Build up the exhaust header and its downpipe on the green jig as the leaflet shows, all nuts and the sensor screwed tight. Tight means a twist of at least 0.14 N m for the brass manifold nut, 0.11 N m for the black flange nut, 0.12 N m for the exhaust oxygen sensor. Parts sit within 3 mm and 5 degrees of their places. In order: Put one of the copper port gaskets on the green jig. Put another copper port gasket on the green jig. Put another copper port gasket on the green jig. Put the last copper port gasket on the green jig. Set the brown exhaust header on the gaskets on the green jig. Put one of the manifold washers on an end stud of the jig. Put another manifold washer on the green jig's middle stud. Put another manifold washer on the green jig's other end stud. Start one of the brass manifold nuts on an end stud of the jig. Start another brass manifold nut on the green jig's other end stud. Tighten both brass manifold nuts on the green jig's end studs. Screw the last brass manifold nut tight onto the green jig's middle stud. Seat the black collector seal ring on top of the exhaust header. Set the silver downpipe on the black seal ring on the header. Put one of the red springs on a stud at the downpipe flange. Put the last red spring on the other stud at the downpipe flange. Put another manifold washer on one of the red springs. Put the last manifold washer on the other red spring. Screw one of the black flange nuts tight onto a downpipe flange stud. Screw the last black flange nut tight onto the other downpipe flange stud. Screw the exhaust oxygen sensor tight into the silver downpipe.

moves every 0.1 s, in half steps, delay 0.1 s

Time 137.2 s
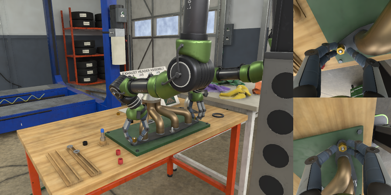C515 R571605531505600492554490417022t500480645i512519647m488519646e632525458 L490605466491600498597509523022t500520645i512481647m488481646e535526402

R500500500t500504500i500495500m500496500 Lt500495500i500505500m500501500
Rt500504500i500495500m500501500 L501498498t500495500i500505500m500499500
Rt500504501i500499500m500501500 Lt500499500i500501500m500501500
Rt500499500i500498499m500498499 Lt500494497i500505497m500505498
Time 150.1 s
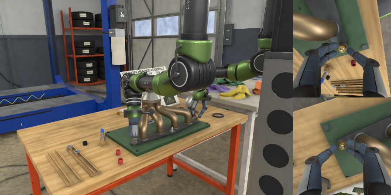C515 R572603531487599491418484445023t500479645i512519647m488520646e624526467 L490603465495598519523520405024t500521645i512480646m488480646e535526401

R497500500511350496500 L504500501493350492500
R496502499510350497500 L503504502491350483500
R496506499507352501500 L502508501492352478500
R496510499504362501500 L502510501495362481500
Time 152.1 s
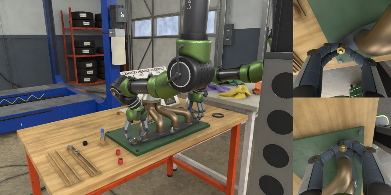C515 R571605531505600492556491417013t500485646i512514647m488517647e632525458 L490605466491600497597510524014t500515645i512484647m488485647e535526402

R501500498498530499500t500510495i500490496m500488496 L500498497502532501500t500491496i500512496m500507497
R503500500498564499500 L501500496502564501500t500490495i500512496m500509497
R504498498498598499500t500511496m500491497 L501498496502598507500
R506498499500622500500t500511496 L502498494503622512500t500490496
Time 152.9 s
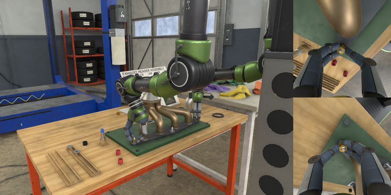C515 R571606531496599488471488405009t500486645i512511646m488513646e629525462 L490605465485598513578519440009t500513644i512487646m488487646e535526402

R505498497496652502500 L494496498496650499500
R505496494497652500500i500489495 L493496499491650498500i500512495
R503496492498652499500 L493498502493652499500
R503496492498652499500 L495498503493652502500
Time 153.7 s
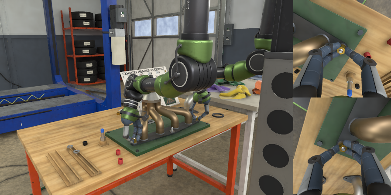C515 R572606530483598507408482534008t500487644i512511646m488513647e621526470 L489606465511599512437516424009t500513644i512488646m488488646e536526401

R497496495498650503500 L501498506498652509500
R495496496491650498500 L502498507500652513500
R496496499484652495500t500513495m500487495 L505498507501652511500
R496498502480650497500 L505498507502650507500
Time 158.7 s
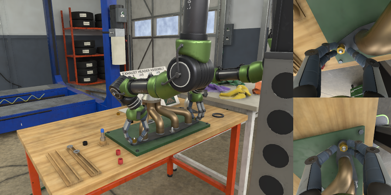C515 R570606531506600492554490416023t500479645i512520647m488519647e632525459 L490606466491600498597509523024t500521646i512480647m488480647e535526402

R502500497499492502500i500495500m500495500 Lt500495500m500505500
R502500497t500504500i500495500m500495500 Lt500495500i500506500m500505500
Rt500504501i500499500m500499500 L501500498500498500500t500495500i500501500m500506500
Rt500504501m500501500 Lt500495500m500500499
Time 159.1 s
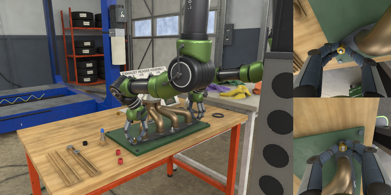C515 R571606531505600492557491418014t500484645i512515647m488515647e632525458 L490605466490600498596510525013t500515646i512485648m488485647e535526401

Rt500504498i500495498m500495498 Lt500489495i500511496m500509496
Rt500515492i500485494m500485494 Lt500481490i500519492m500515493
Rt500525485i500477489m500476489 Lt500479488i500520491m500518492
R501498498500506500500t500527483i500477489m500476488 L501498498500506500500m500517493
R503498500500528500500t500527484m500477489 L501498496500532500500
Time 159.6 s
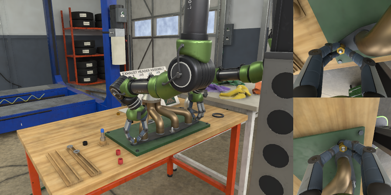C515 R571606531505600492557490419008t500487644i512512646m488512646e632525458 L490606466491600498596510526008t500512645i512487647m488488646e535526401

R504496498500556500500t500526485i500479490 L501498496500564503500t500480490
R504496498500588500500 L502498494501602508500m500515494
R507496498500610500500i500479490 L502496494502628514500t500479489i500519492m500516494
R507496498500624500500 L501496493506644518500m500516493
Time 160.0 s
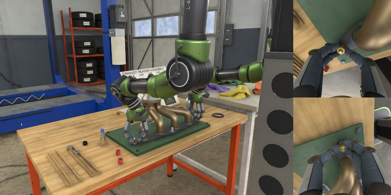C515 R571606531503599490538490408007t500487644i512511645m488511646e632525459 L490606466489599501599511500008t500512644i512487646m488488646e534526403

R507496498500632500500 L499496492508650516500t500476487i500522490m500518492
R507496498497634500500 L498496493507652511500t500474485i500524488m500521490
R507496498493634502500 L495496496502652504500t500473484i500525487m500522489
R508496496493634502500 L494496498494654501500
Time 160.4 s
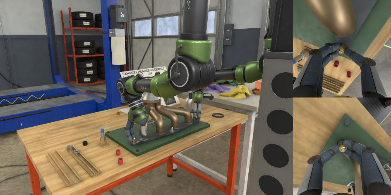C515 R571606531497599489482489402007t500487644i512510645m488511646e629525463 L490606465486598513577519439007t500512644i512487647m488488646e535526402

R507496495494634501500 L494496501491654498500
R505496494497634500500 L493496502492654501500
R505496494498634499500 L495496503493652502500
R503496492498624499500 L496496505495642503500
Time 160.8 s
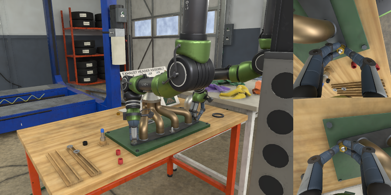C515 R572606531488599492423485438007t500487644i512511645m488511646e625526467 L490606465499598518509518402007t500512644i512488647m488488646e535526402

R503496492498608499500 L498496503498624503500
R504496495498574499500 L499496504498588503500
R504496495
L502496501
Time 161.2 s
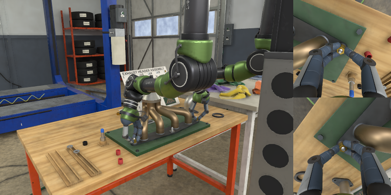C515 R572606531485599501401485502007t500487644i512511645m488511646e621526470 L489606465511599511437515424007t500512644i512488647m488488646e536526400

hold
hold
hold
R502496497499528502500 L502496501502528501500
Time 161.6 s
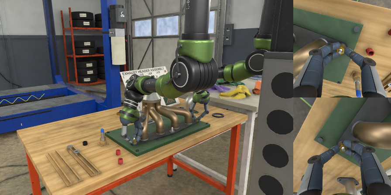C515 R572606530486599502401486509007t500488643i512511646m488512646e621526471 L489606465511599510430515430007t500512644i512488647m488489646e537526400

R502496494500558503500 L500496503502556501500
R502494494504592508500 L502496504500588503500
R502494491506612512500 L502496504499606504500
R501494493507626511500m500476488 L503496505499620507500
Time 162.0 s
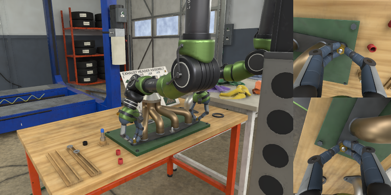C515 R572606530485599506406484531007t500488643i512511646m488512646e621526471 L489606465513599507417515447007t500512644i512488647m488489646e537526398

R499494494502630507500 L503498505500624510500
R498494496497624500500t500525486m500474486 L505498504501618508500
R498496499492608497500 L505498504501602506500
R502496501492576497500i500483491m500470484 L504498501502572504500
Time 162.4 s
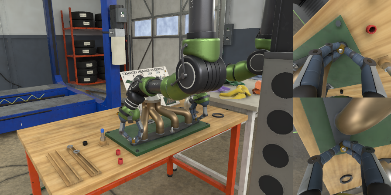C515 R571606529489598517445480581007t500488643i512509645m488515648e622526470 L488606466511599499401511505007t500512644i512487647m488490646e540525393

R503496502494544498500t500522488i500495498m500468483 L504498498500542503500t500473485i500529485m500518491
Rt500523488i500499500m500466482 Li500532483m500503499
Lt500476487i500531485m500505498
hold
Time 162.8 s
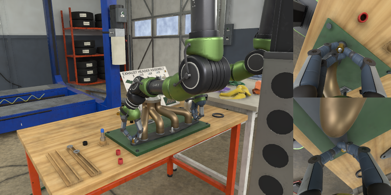C515 R571606529496599516473483595000t500490642i512496640m488517648e621526471 L488606467509600496407510535000t500511643i512484647m488504639e542525391

Rt500523487m500465480
Rt500518491i500500501m500472487 Li500531484m500505497
Rt500506497i500500501m500490496
Rt500499500i500501500m500501500
Rt500498500i500502500m500502500
Rt500497500i500504500m500503500
Rt500497500i500506501m500503500
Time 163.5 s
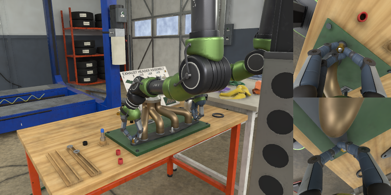C515 R571605529496599516475484595004t500487643i512497640m488520649e621526471 L488606467509600496407510536000t500511643i512484648m488504639e542525391

Rt500495501i500519505m500502499
Rt500495502i500526507m500500499
R505498504t500495502i500531508
Ri500532508m500499499 Lt500476488i500532483m500505497
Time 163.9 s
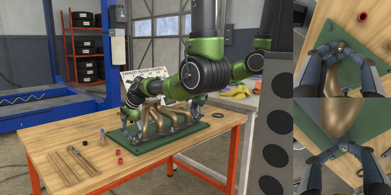C515 R571605529496599515475484595013t500482644i512504640m488522648e621526471 L488606467509600496407510536000t500511643i512484648m488504639e542525391

Rt500498501i500531508m500498499
Ri500516504
R503498500502496501500t500499500i500495500
R502490497506468502500i500487499
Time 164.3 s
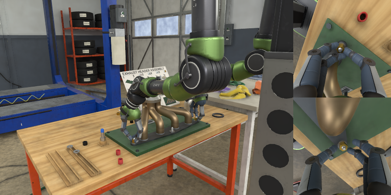C515 R572605530496599516475484595030t500480646i512534648m488520647e621526472 L489606467509600496407509536000t500511644i512484648m488505639e542525391

R504484498509432505500
R506486499508392503500i500493499
R506490502504366501500
R505496504498352493500
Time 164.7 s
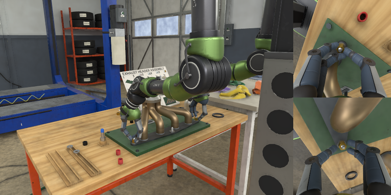C515 R572604530490598517451480585024t500479645i512521647m488520647e622526470 L488606467509600496407509536000t500511644i512484648m488505639e542525391

R503498505494346488500
R503498505495344486500
R502500504497342490500
R503502502499342494500
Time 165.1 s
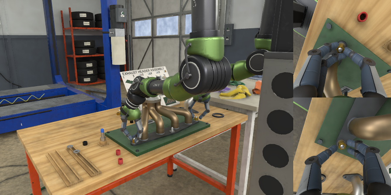C515 R572604531484599505404483524024t500479645i512520647m488520647e621526470 L488606467509600496407509536000t500511644i512484648m488505639e542525391

R502506501501344498500
R500508500501354498500
R500510500504372498500
R502508501504410498500
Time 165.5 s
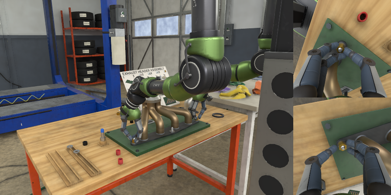C515 R572605531488599491423485438023t500479645i512519647m488519647e624526467 L488606467509600496407509536000t500511644i512484648m488505639e542525391

R501506498m500502500 Lt500477488i500532482
hold
Rm500503500
Rm500504501
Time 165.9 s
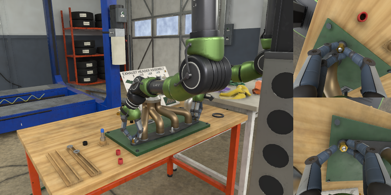C515 R572606531492599489444486418022t500479645i512519647m488517646e627526465 L489606467509600496407509536000t500511644i512484647m488505639e542525391

Rm500505501
R501500496500506500500t500504500i500496500m500499501
R501500496499532502500i500495500m500497500
R501500496499560502500t500504500i500495500m500496500
R501498496499578502500t500504500i500495500m500500501
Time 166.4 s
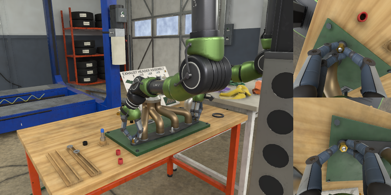C515 R572606531491599489442486420018t500482645i512517647m488517647e627526465 L489606467509600496407509536000t500511644i512484647m488505639e542525391

R502498497499580502500t500504500i500495500m500501500
R502498497498560499500t500499500i500495500 Lt500478489i500533482m500506496
Rt500505498i500496498m500495498
Rt500516493i500488495m500485495
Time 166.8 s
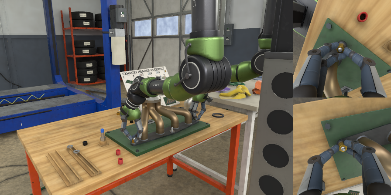C515 R572606531487599493416485448013t500484646i512513647m488517647e624526467 L489606467509600496407509536000t500511644i512484647m488505639e542525391

R501498498500504500500t500526486i500480490m500477491
Rt500522489i500483492m500481492
R501498498500504500500t500520490i500485493m500484493
R501498498500522500500 Lm500504498
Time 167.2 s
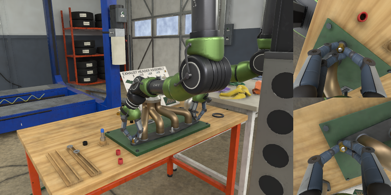C515 R572606531487599493413485454008t500487644i512510646m488513646e624526468 L489606467509600496407509536000t500511644i512484647m488505639e542525391

R502498497500546500500
R501498496500572500500
R501498496500588500500t500520490i500484493m500483493
R501496496500592500500t500523488i500483492m500480491
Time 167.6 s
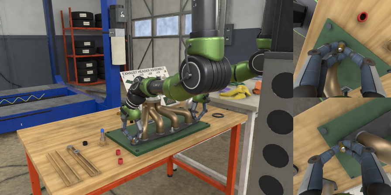C515 R572606531486599495407485466007t500487644i512510646m488513646e623526469 L489606467509600496407509536000t500511644i512484647m488505639e542525391

R500496497500584500500t500526486i500482491m500477489
R498496499500560500500t500527484m500474487
R497498500500536500500t500526485i500492496m500471486
Rt500524486i500493496m500471486
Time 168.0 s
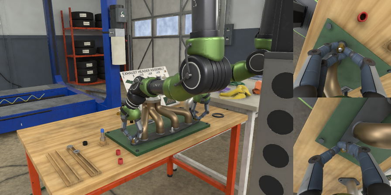C515 R572606530485599502402485510001t500489643i512497640m488516647e621526471 L489606467508600496407509536000t500511644i512484647m488505639e542525391

hold
hold
Lt500478490m500505497
Rt500518491i500496498m500477490
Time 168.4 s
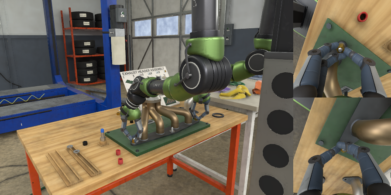C515 R572606530486599503403485521001t500488643i512496639m488517647e621526471 L489606467508600496407509536000t500511644i512484647m488505639e542525391

Rt500506497i500499499m500492497 Lt500477489i500534481m500506496
Rt500499500i500501500m500501500
Rt500498500i500503500m500502500
Rt500498500i500504501m500503500
R499498502t500497500i500506502m500504500
Rt500493501i500520506
Rt500492502i500527508m500500499
Rt500496502i500532509
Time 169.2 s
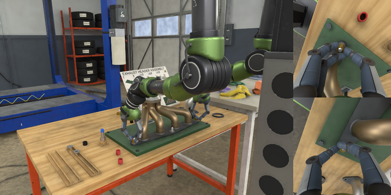C515 R572606530486599503403485521009t500484644i512497638m488521647e620526471 L489606467508600496407509536000t500511644i512484647m488505639e542525391

R498498506502500501500i500532508
Ri500530507
Ri500507502
R502496497500494500500i500492499 Lt500478490m500504498
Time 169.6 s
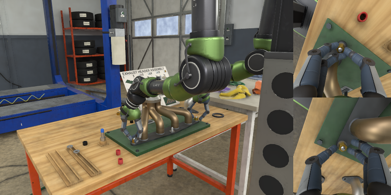C515 R572606531485599503403485521030t500479646i512533648m488520647e620526471 L489606467509600496407509536000t500511644i512484647m488505639e542525391

R502490497500468500500i500487499
R501486498500436500500t500499500
R502490501500400500500 Lt500477489m500505497
R502498501500378500500i500498500
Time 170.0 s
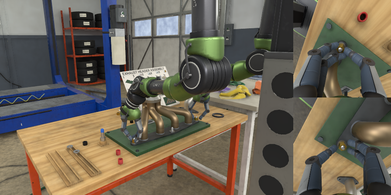C515 R572604531485599501401485503024t500479646i512520647m488520647e621526471 L489605467508600496407509536000t500511645i512484647m488505639e542525391

R502506501500372500500
R500510500503382500500i500502500
R502508501503416500500
hold
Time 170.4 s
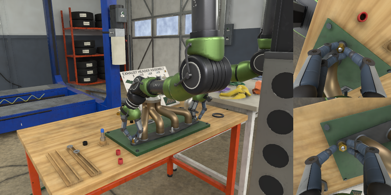C515 R572605531487599491419484443024t500479646i512519647m488520646e624526468 L489605467508600496407509536000t500511645i512484647m488505639e542525391

R501502498
hold
hold
Rm500503501
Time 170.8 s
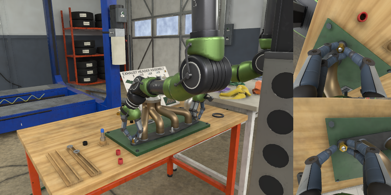C515 R572606531489599490428485433023t500479646i512520647m488518646e625526466 L489605467508600496407509536000t500511645i512484647m488505639e542525391

R501500496500504500500t500504500i500496500m500498501
R501500496501530498500t500505500i500495500m500497501
R502500494501556498500t500505500i500495500m500496500
R502500497501554498500t500505500i500495500m500494500
Rt500505500i500495500m500499500
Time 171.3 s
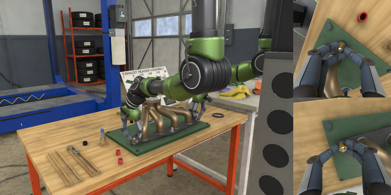C515 R572606531487599492418485445015t500483646i512515647m488516647e625526467 L489605467508600496407509536000t500511645i512484647m488505639e542525391

Rt500501500i500495500
Rt500502500i500499500m500497499
R501498498t500512494i500492496m500487495
Rt500521489i500485493m500480492
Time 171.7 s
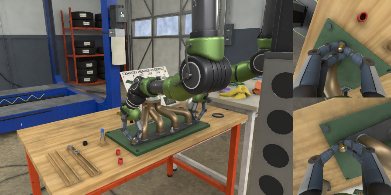C515 R572606531487599493412485454012t500485646i512512647m488516648e624526468 L489605467508600496407509536000t500511645i512484647m488505639e542525391

Rt500522488i500484492m500479491
R501498498500504500500
R501496496500522500500i500485493m500480491
R501496496500546500500t500521489i500484493
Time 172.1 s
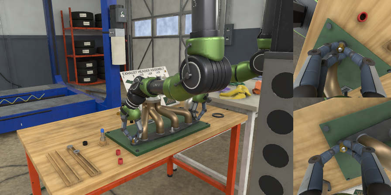C515 R572606531487599493412485454008t500488644i512510646m488514647e624526468 L489605467508600496407509536000t500511645i512484647m488505639e542525391

R501496496500572500500
R499496494500588500500t500524487i500483492m500478490 Lt500478490i500535480m500505496
R499496494500592500500t500527485i500481491m500476489
R498496496500586500500t500528483i500481490m500474487
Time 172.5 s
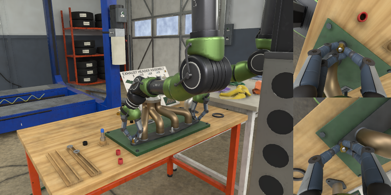C515 R572606530486599497403485482007t500488644i512509645m488515647e622526470 L489605467508600496407509536000t500511645i512484647m488505639e542525391

R498496499500562500500i500485492m500472486 Li500534480m500504497
Rt500525485i500494496
Rt500524486i500495497m500470485
hold
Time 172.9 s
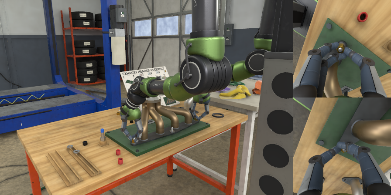C515 R572606530486599503403486519000t500490643i512496639m488517648e621526471 L489605467508600496407509536000t500512645i512484647m488505639e542525391

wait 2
Rt500512494i500498499m500484494
R497496500502502501500t500499500i500501500m500499500
Rt500499500i500502500m500501500
Rt500498500i500503501m500502500
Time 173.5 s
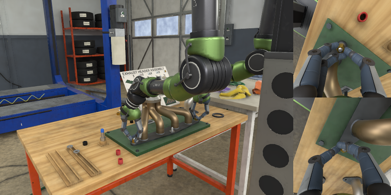C515 R572606530486599503403486521001t500489643i512496639m488518648e620526471 L489605467508600496407509536000t500512645i512484647m488505639e542525391

R499498502t500498500i500505501m500504500
Rt500494500i500515504m500504499
Rt500492501i500522507m500502499
Ri500528509m500499499
Rt500497501i500530509
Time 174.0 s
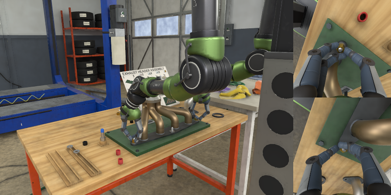C515 R572606529486599503404486522012t500482644i512501639m488522647e621526471 L489605467508600496407509536000t500512645i512484647m488505639e542525391

R498500506i500529508
Rt500500501i500514503
R501496498500494500500i500496500
R501490498500468500500i500489499
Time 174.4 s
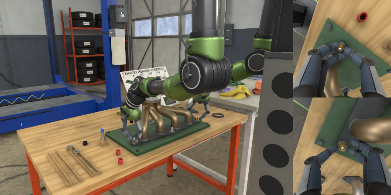C515 R572606530486599503404485522030t500479645i512531648m488521647e620526471 L489605467508600496407509536000t500511645i512484647m488505639e542525391

R501486498500436500500
R500490503500400500500i500494499
R500498503500378500500
R500506503501372498500
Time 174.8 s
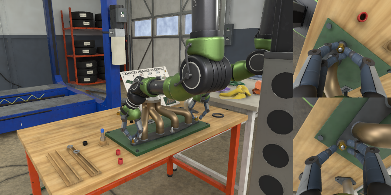C515 R572604531485599500401485497024t500479645i512519647m488520647e621526470 L489605467508600496407509536000t500511645i512484647m488505639e542525391

R499510502501382498500
R502508501503416500500
R502504501503452500500
Rm500501500
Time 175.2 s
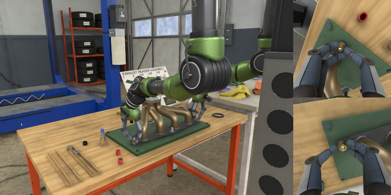C515 R572605531488599491419485444023t500479645i512519647m488520647e624526467 L489605467508600496407509536000t500512645i512484647m488505639e542525391

hold
Rm500502500
Rm500503500
R500498497500506500500t500504500i500496500m500497500
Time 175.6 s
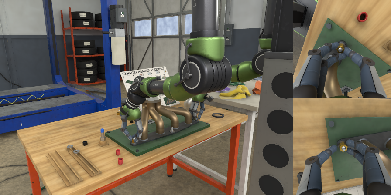C515 R572606531489599490427485433023t500479645i512519647m488518646e625526467 L489605467508600496407509536000t500512645i512484647m488505639e542525391

R501498496500532500500t500505500i500495500m500496500
R501498496500556500500t500505500i500495500
R502498497500556500500t500505500i500495500m500501500
Rt500505500i500495500m500501500
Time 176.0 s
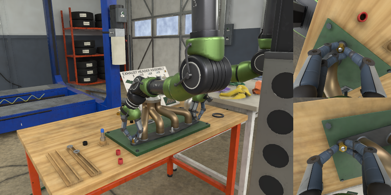C515 R572606531487599492417485446015t500483646i512515647m488516647e624526467 L489605467508600496407509536000t500512645i512484647m488505639e542525391

Rt500500499i500494500
Rt500506497i500495498m500494498
Rt500517492i500487494m500485495
Rt500522489i500483491m500482493
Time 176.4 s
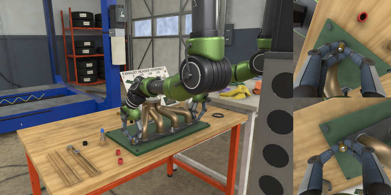C515 R572606531487599493411485456011t500486645i512512647m488516646e623526468 L489605467508600496407509536000t500512645i512484647m488505639e542525391

hold
R500498500500504500500t500520490
R500498497502522501500
R500498497502546501500
R501498496500572500500t500522488i500482491m500482492
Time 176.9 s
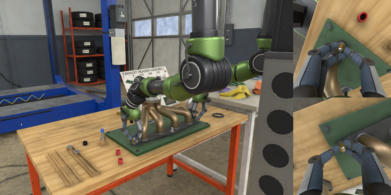C515 R572606531487599494410485458008t500488644i512511646m488514646e623526468 L489605467508600496407509536000t500512645i512484647m488505639e542525391

R501496496500588500500t500525486i500481490m500480491
R501496496500592500500t500527484i500479489m500478489
R498496496500586500500i500480490m500476489 Li500535479
R497496500500562500500i500483492m500474488
